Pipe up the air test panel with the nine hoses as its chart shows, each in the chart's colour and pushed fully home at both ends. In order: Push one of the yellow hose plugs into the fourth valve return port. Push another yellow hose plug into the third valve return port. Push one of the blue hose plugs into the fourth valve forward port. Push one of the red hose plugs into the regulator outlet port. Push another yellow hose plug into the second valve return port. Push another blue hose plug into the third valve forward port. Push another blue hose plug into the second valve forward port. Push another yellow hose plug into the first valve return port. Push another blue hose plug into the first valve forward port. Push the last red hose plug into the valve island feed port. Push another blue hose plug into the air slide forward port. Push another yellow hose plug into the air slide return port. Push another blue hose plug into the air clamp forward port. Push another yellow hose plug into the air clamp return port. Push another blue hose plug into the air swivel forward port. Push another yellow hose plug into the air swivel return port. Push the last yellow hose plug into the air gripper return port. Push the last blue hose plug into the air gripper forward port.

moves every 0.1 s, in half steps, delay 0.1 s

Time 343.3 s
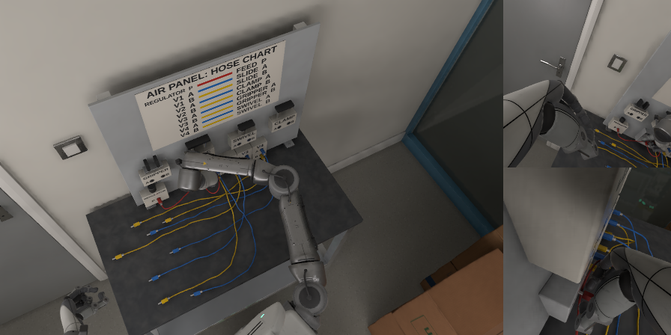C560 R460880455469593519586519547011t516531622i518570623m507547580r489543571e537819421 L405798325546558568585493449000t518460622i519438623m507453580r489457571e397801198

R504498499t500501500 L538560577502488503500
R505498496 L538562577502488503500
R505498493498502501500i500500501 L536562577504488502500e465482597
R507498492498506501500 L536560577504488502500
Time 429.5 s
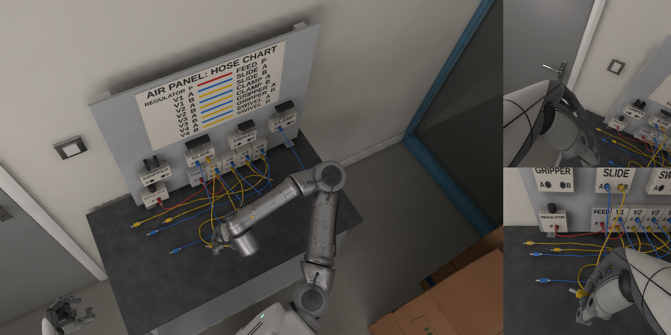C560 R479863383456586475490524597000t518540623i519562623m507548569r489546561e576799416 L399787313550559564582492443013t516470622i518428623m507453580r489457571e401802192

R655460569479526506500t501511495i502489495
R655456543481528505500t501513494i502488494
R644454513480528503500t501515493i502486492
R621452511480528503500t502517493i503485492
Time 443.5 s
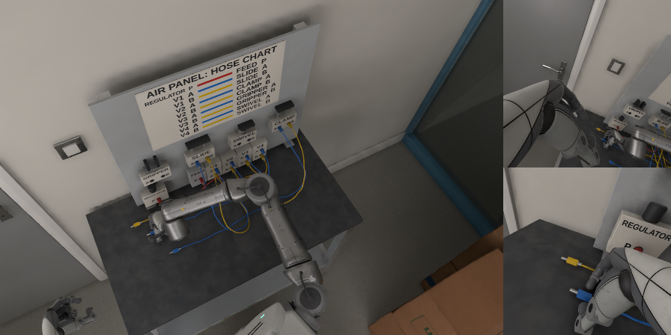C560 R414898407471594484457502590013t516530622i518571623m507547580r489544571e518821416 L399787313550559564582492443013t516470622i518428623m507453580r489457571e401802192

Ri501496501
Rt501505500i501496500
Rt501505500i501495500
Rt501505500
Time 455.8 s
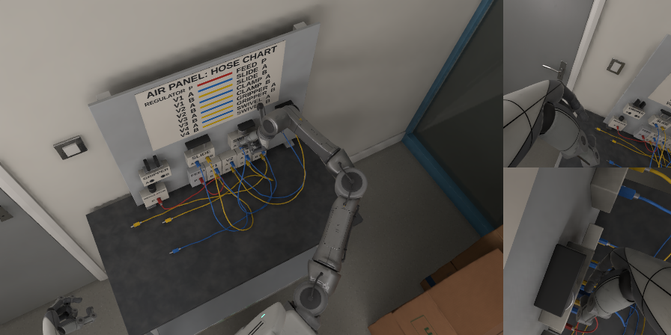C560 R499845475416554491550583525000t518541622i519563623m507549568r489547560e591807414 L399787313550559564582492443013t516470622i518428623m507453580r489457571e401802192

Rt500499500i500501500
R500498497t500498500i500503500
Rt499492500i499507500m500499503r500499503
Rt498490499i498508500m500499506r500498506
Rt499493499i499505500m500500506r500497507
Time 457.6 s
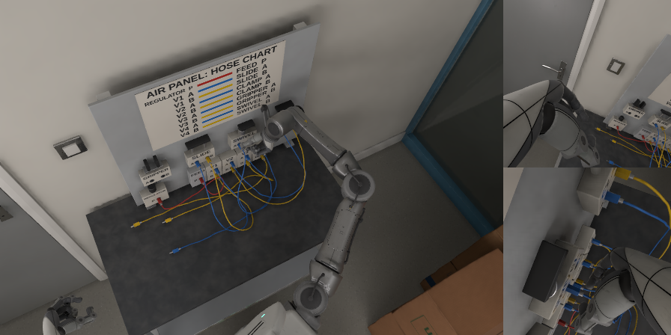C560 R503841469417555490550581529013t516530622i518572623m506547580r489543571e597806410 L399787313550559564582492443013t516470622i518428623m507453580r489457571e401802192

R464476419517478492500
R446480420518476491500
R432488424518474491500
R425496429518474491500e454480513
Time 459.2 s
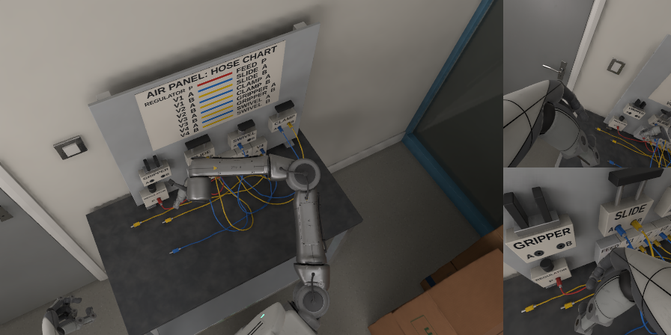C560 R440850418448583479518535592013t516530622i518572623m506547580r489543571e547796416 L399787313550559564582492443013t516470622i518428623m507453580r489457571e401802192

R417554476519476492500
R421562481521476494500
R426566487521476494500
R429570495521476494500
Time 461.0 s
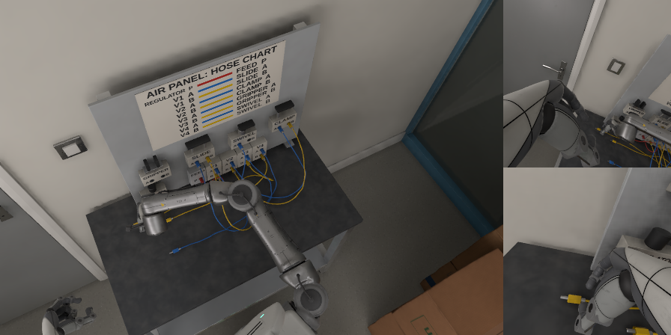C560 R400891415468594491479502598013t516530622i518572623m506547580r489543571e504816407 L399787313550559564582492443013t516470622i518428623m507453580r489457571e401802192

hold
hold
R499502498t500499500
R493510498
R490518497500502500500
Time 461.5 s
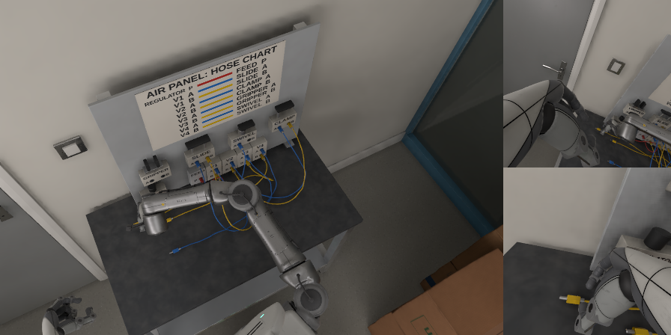C560 R400892416468594491479502598013t516530622i518572623m506547580r489543571e504816407 L399787313550559564582492443013t516470622i518428623m507453580r489457571e401802192

R488524497
R489524496501502502500
R493520498
R496514498
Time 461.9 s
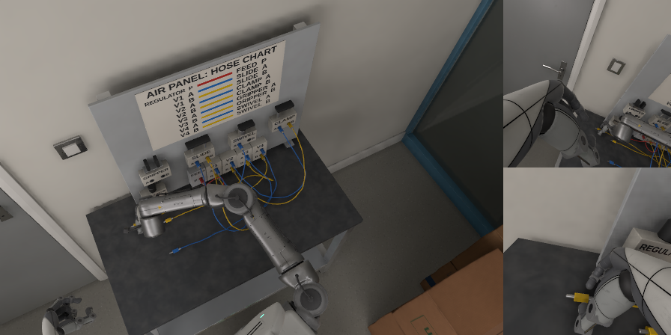C560 R397897415468594492480502598014t516529622i518572623m506547580r489543571e500820405 L399787313550559564582492443013t516470622i518428623m507453580r489457571e401802192

R500508500
R502504499
Ri499500501
hold
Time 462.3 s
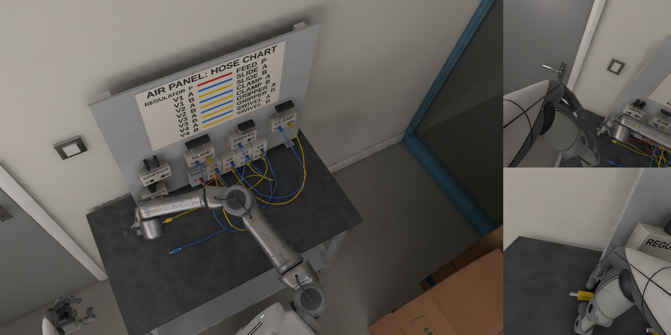C560 R396898415467594492481501598014t516529622i518571623m506547580r489543571e499821405 L399787313550559564582492443013t516470622i518428623m507453580r489457571e401802192

Ri499501501
Rt500501501i500500501
Rt501504501i501496501
hold
Rt501505500i500495500
Rt501505500i500495500
Rt501505500i500495500
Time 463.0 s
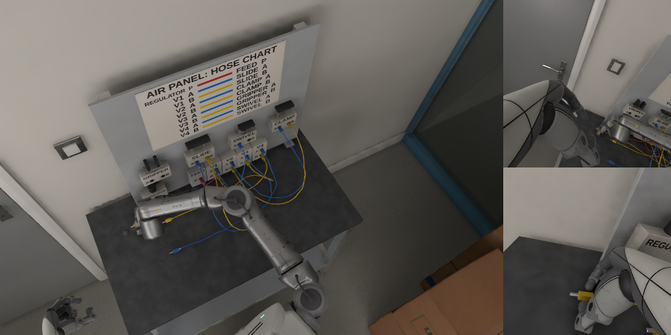C560 R396898415467594492481501598009t517533622i519568624m506547580r489543571e499821405 L399787313550559564582492443013t516470622i518428623m507453580r489457571e401802192

Rt501505500i500495500
Rt501505500i500495500
Rt501511496i502489495m500500499r500500499
Rt502522489i504479487m500500497r500500497
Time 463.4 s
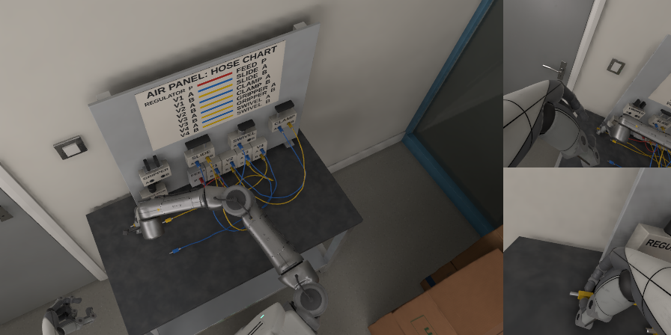C560 R396898415467594492481501598003t517537623i519565624m506547580r489543571e499821405 L399787313550559564582492443013t516470622i518428623m507453580r489457571e401802192

Rt503528485i506474482m500500496
Rt502524489i504477486r500500497
R503500500t502522491i503480489m501500497r500500497
Rt502522491m501500497r500500497
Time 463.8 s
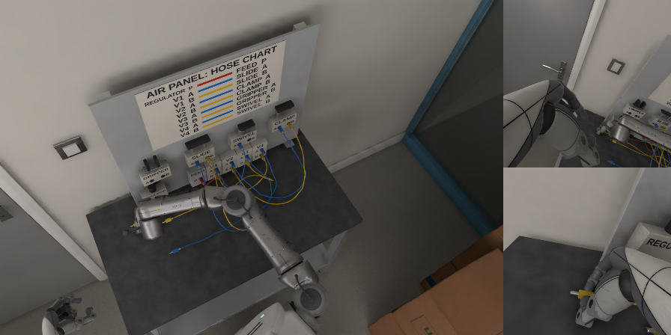C560 R396899415467594492481501598000t518539621i519562622m506547576r489543568e499821405 L399787313550559564582492443013t516470622i518428623m507453580r489457571e401802192

Rt502522490m500500497r500500497
Rt502519492i503483491m500500497r500501498
Rt501516494i502485493m500501498
Rt501514495i502488494r500501499
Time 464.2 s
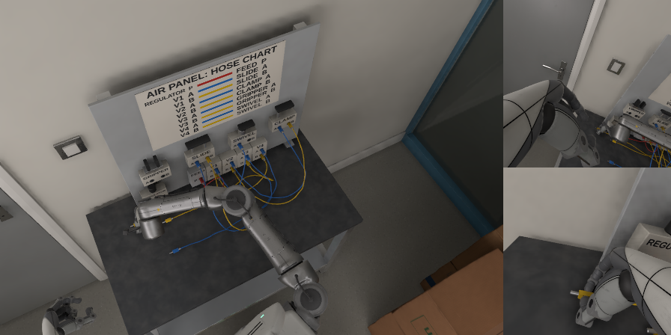C560 R396898415467594492481501598000t518539621i520562622m507547572r489544564e499821405 L399787313550559564582492443013t516470622i518428623m507453580r489457571e401802192

Rt501510497i502491497m500500501r500501500
Rt500506498i501494498m500500502r500500501
R503498498t500503499i500498499m500500503r500500502
R506494495t500503499m500500503r500499503
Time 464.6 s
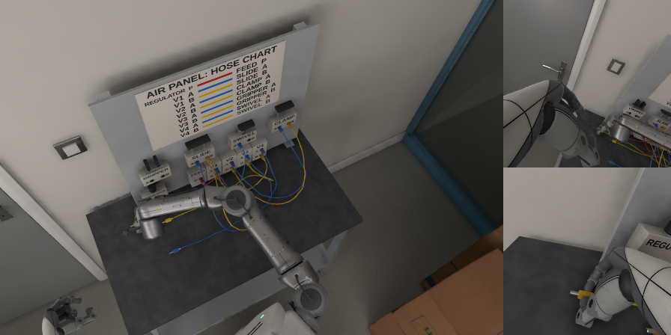C560 R396898415467594492481501598000t518539622i519563623m507547572r489545564e499821405 L399787313550559564582492443013t516470622i518428623m507453580r489457571e401802192

R513484490t500503499i500497499
R522472483t500503499
R538462470t500503499i501496499
R554454459t500504499i501495499m500500498r500501498
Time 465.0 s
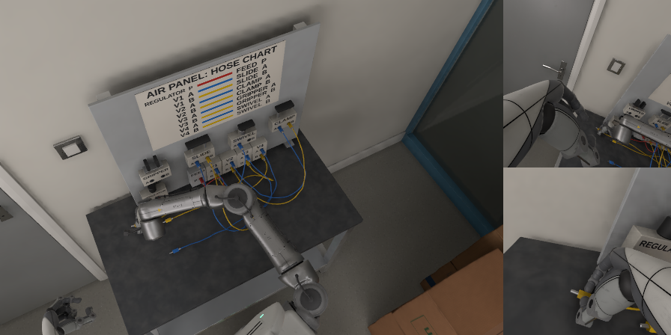C560 R398895413467594492481501598000t518539621i519563623m507547575r489544567e501818406 L399787313550559564582492443013t516470622i518428623m507453580r489457571e401802192

R574450451t500505498i501494498
R588450447499500498500t500507498i501493497m500500498r500501498
R600456446t500508498i501493497
R606462446t500509497i501492496r500500499
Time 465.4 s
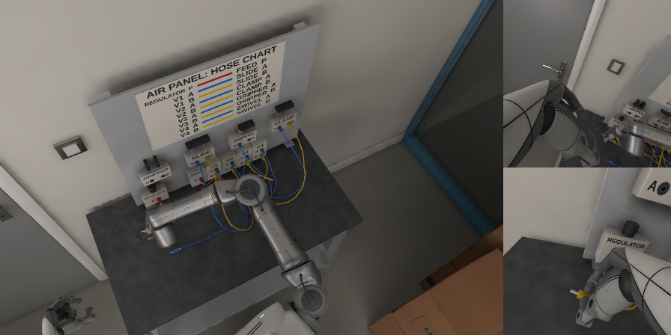C560 R413885403466594493481501598000t518539622i519562623m507547573r489545565e511807409 L399787313550559564582492443013t516470622i518428623m507453580r489457571e401802192

R608468450t501510497i502491496e562454510
R611472453498500497500t501511496i502490495m500500499e562458507
R616474456496504498500t501512496i502489495e569466509
R618476462493508501500t501512495i502488494r500500499e574474510
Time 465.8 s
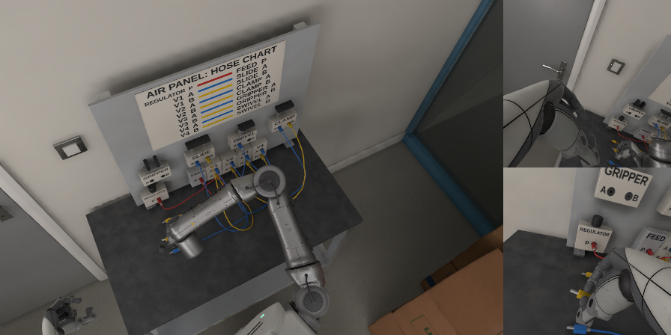C560 R436878392466594492481501598000t518540622i519562623m507547572r489545564e526796411 L399787313550559564582492443013t516470622i518428623m507453580r489457571e401802192

R620478468488512502500t501513495i502487494m500501499e583480511
R621480475484516502500t501514494i502486493r500501499e593486510
R617480486483520504500t501514494m500501499e604492509
R608480498481522505500t501515493i503485492m500500499r500501499e613498504
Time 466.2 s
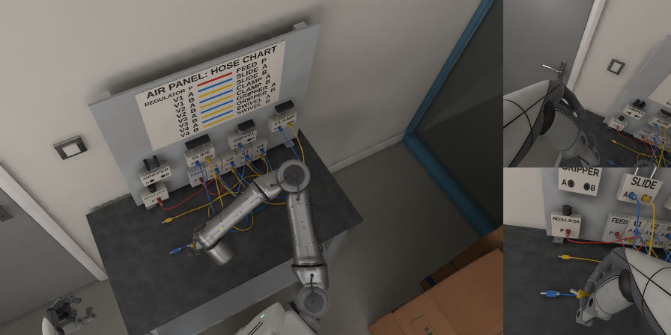C560 R461874385463592489490508599000t518540623i519562624m507548571r489545563e544792414 L399787313550559564582492443013t516470622i518428623m507453580r489457571e401802192

R591480524479524506500t501516493i503484492m500500498e625508500
R577480549479524506500t501517492i503484491r500500499e636518494
R584480566481524508500t501517492r500500499e657528479
R600478571481524508500t501512495i503488494m500500499r500500498e674534458
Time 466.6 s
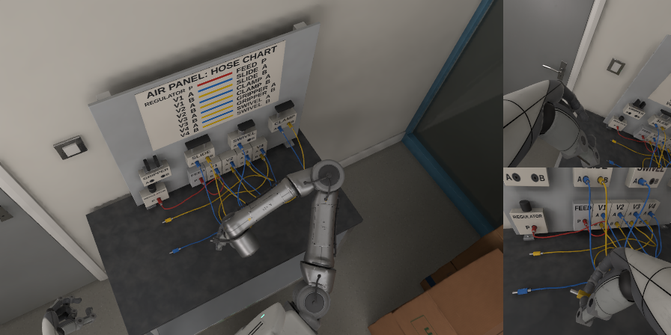C560 R481869389455588483506522597000t518540622i519562624m507548569r489546562e572793414 L399787313550559564582492443013t516470622i518428623m507453580r489457571e401802192

R626476568481524508500t500508497i501493497
R646474558482524507500t500508497
R655470537482524507500t500509497i500492496
R653464516481522508500t501511496i502490495
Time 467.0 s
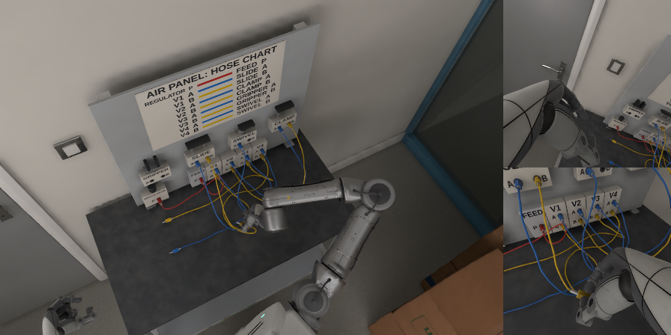C560 R507864403446582480521536591000t518540623i519562624m507548568r489546560e613802398 L399787313550559564582492443013t516470622i518428623m507453580r489457571e401802192

R632458489481522508500t501512495i503488494e618562365
R607450476482524507500t501514494i503487493e578556392
R574442503482522507500t501516493i502485492e540536438
R546436542481522508500t501517492i501483490e509510485
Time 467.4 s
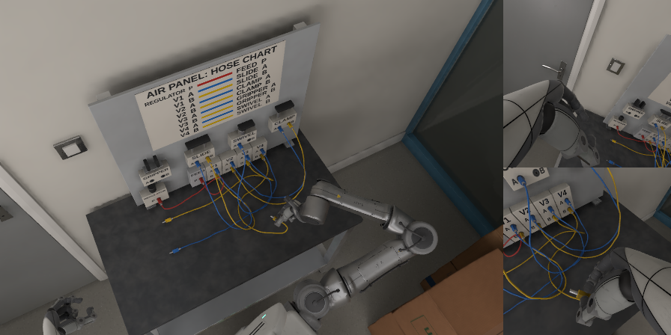C560 R535855403437575480534550580000t518540623i521562624m507548568r489546560e641816369 L399787313550559564582492443013t516470622i518428623m507453580r489457571e401803193

R520434573479522506500t501517492e484484528
R497436589481522505500t501517492e467470557
R474444595482524507500t502517492i497485491
R456454596482524507500t502518492
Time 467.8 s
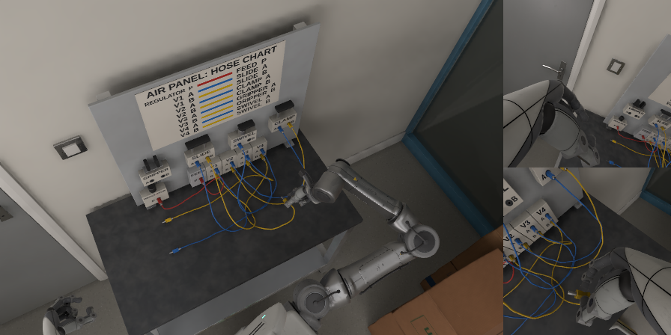C560 R541841417430568480543563565000t518540623i527560623m507548568r489546560e639814372 L399787313550559564582492443013t516470622i518428623m507453580r489457571e401802193

R446472596483524508500t502517492
R441488599483524508500
R439506600483524508500
R439520600483524508500
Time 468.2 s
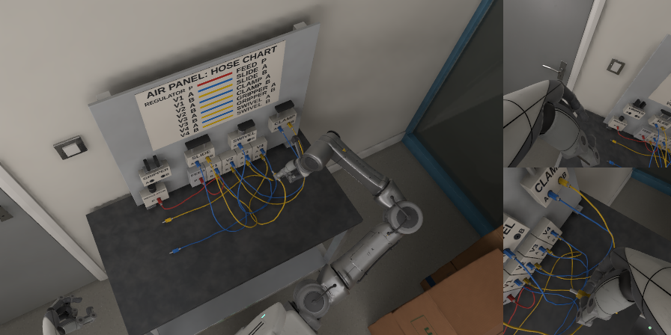C560 R530834439423561484549574547000t518540623i519561624m507548568r489546560e626806388 L399787313550559564582492443013t516470622i518428623m507453580r489457571e401802192

R444534596486524508500t503518491
R451542590488522507500t503518491
R461540580491516505500t503518492
R467532567495512504500e445498536
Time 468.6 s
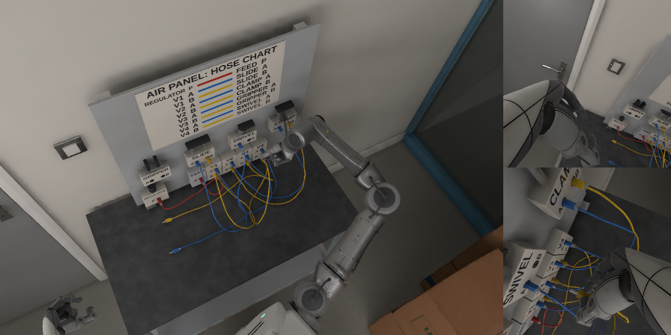C560 R519840460417555489550581529000t518540623i519561624m507548568r489546560e612804401 L399787313550559564582492444013t516470622i518428623m507453580r489457571e401802192

R475520548497508502500
R481506531
R488502517
R492500506t502516493i502487493
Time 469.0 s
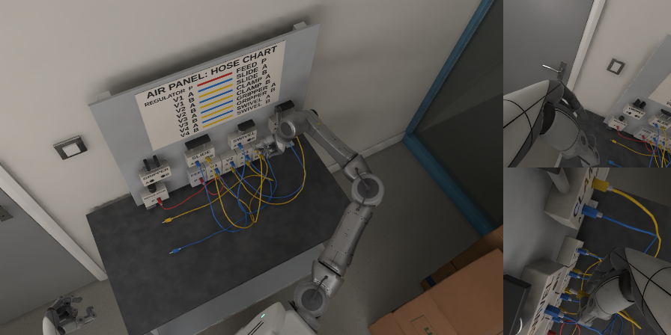C560 R513845472416553491550583523000t518540623i519561624m507548568r489546560e602804407 L399787313550559564582492443013t516470622i518428623m507453580r489457571e401803192

R497498502t501510496i501492496
Rt501508496i501494497
hold
hold
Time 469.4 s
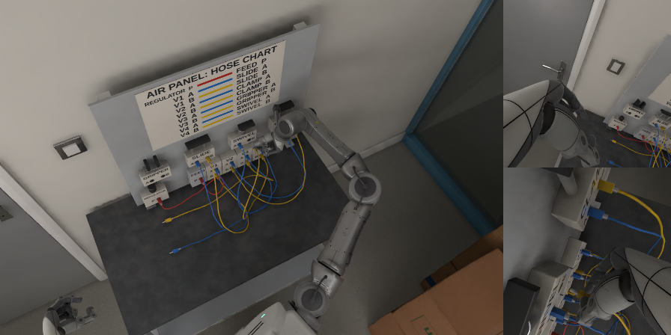C560 R512845473416553492550583523000t518540623i519562624m507548568r489546560e601804408 L399787313550559564582492443013t516470622i518428623m507453580r489457571e401803192

R500498497
hold
R499498496
hold
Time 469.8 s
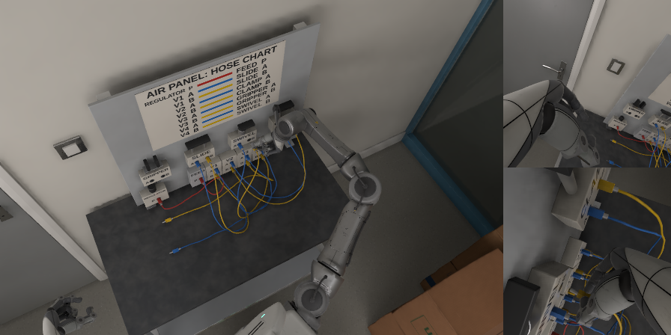C560 R512845473416553492550583524000t518539622i519561623m507548568r489546560e601804408 L399787313550559564582492443013t516470622i518428623m507453580r489457571e401803192

R499498496
hold
hold
hold
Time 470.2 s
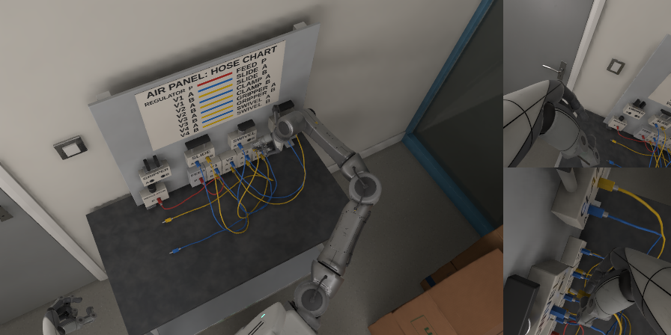C560 R512845473416553492550583524000t518539622i519561623m507548568r489546560e601804408 L399787313550559564582492443013t516470622i518428623m507453580r489457571e401803192

R502498499
R500498503503498500500
R498498507503494500500
R496498511503494500500
R494500515503496500500
R493498513
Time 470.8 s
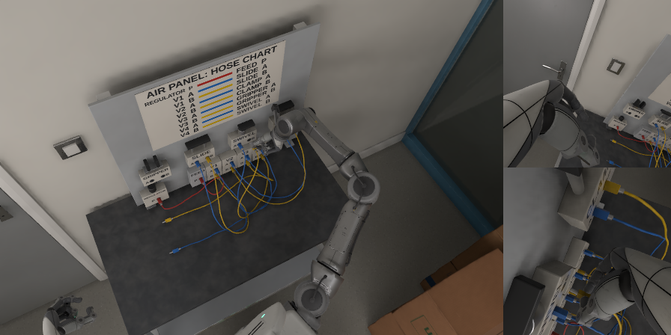C560 R511845475416554490550583526000t518539622i519561623m507548568r489546560e600805409 L399787313550559564582492443013t516470622i518428623m507453580r489457571e401803192

R494498512
R496498508
R497496505
hold
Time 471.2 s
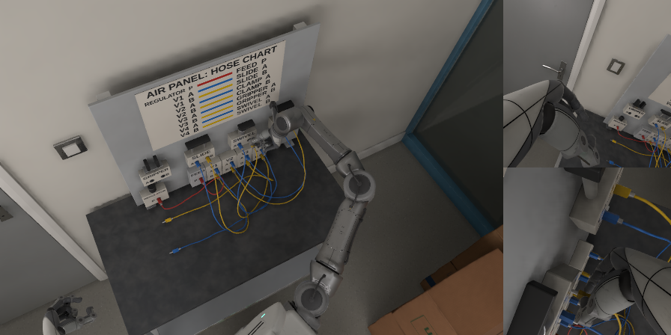C560 R510846478416554489549583527000t518539622i519562623m507548568r489546560e597805410 L399787313550559564582492443013t516470622i518428623m507453580r489457571e401803192

Rt501510496i502491496
R500498500t501512495i502490495
Rt501514495i502488494
Rt502518492i503484491r500500501
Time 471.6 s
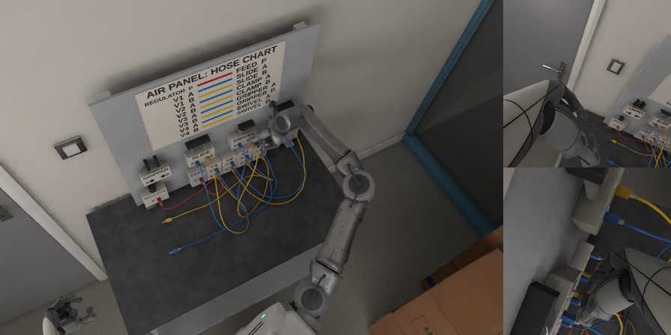C560 R510845478416554490549583527000t518540622i519562624m507548568r489546560e596805410 L399787313550559564582492443013t516470622i518428623m507453580r489457571e401803193

R498498501t503528486i505475484m500500501
Rt504532482i507471479
R497498502t504532482
Rt504532481m500500499
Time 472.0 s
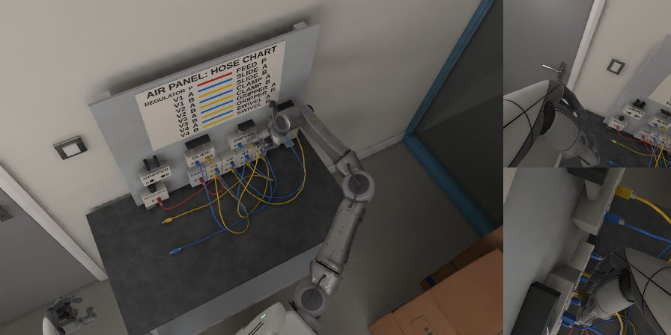C560 R510845478416554490549583527000t518540622i519562624m507548569r489546561e596805410 L399787313550559564582492443013t516470622i518428623m507453580r489457571e401803193

R495500504t504532481
R493500508t504532481
R492500512t504532482i507470479
R493498513t504532482
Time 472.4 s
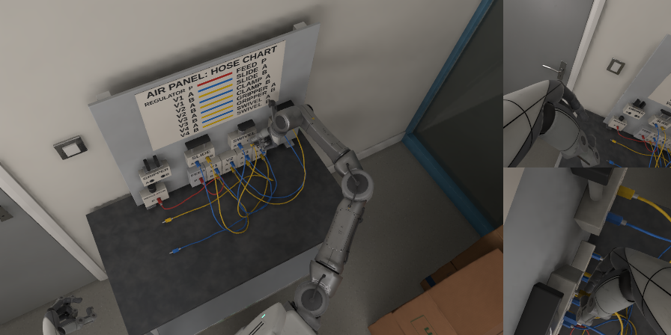C560 R509845479416554490549583527000t518541622i519562624m507548568r489546561e595805411 L399787313550559564582492443013t516470622i518428623m507453580r489457571e401803193

R491498515t504532482
R490500516t504532481
Rt504531481i507470478r500500499
R496500508501500502500t504532481
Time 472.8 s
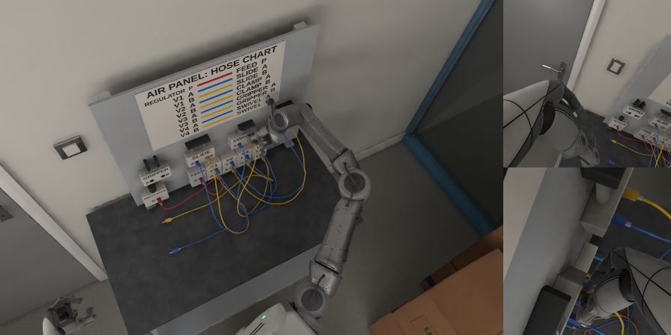C560 R508845480416554489549583527000t518541623i519562624m507548568r489546561e593805412 L399787313550559564582492443013t516470622i518428623m507453580r489457571e401803193

R498500504t504532481
R500500500t504532481
R502500499t504532481
Rt504532481
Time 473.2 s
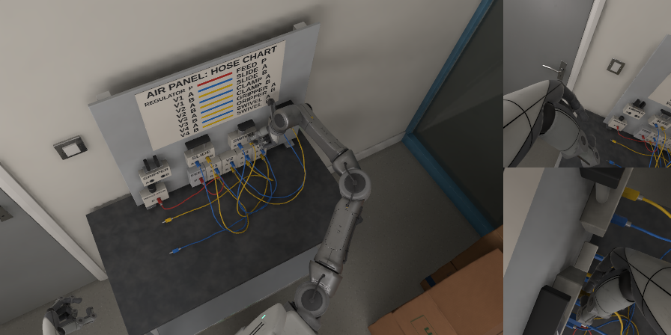C560 R508845480416553490549583527000t518541623i519562624m507548568r489546560e593805412 L399787313550559564582492443013t516470622i518428623m507453580r489457571e401803193

Rt504532481
Rt504532481
R502498499500500500500t504532481
Rt504532481
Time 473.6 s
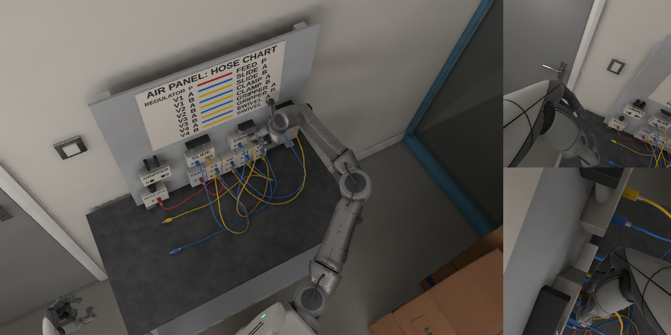C560 R508845480416553490549583527000t518541623i519562624m507548568r489546560e594805412 L399787313550559564582492443013t516470622i518428623m507453580r489457571e401803193

Rt504532481
Rt504532481
Rt503528485i506474482
Rt501512495i502488494
Rt500499500i500500501
Ri500501500
hold
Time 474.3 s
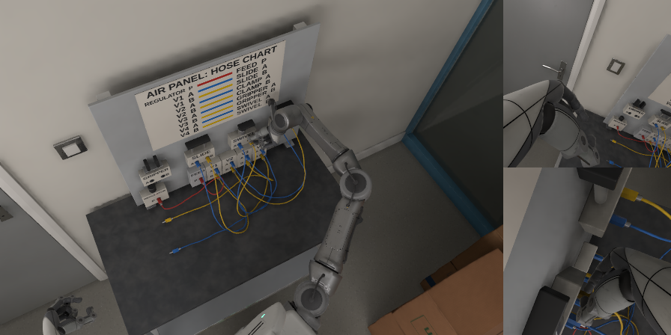C560 R509845480416553490549583527000t518539623i519562624m507548568r489546560e594805412 L399787313550559564582492443013t516470622i518428623m507453580r489457571e401803192

Rt500499500i500501500
Rt500498500i500503500
Rt499493500i499507500m500499503r500499502
Rt499491499i499509499m500499506r500499506
Ri499505500m500498508r500497507
